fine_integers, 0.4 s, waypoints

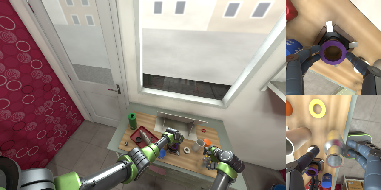R 390 -426 162, 0 1 -100, -100 -3 0, 64, tips 0 -41 145, 12 39 146, -12 40 146. L 517 -237 74, 0 1 -100, 34 -94 -1, 57, tips 0 37 145, 12 -37 146, -12 -37 146. Base. Camera 117 4 982, 75 6 -66, 8 -100 0
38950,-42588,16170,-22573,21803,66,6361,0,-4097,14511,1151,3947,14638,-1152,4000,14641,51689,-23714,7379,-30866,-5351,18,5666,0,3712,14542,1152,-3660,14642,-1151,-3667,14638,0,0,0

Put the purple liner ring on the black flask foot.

38945,-42598,14875,-22656,21764,9,6382,0,-4122,14512,1151,3981,14641,-1151,4062,14644,51666,-23620,7287,-30949,-5174,-21,4205,0,2938,14476,1151,-2993,14558,-1151,-2978,14547,-12,-47,-1
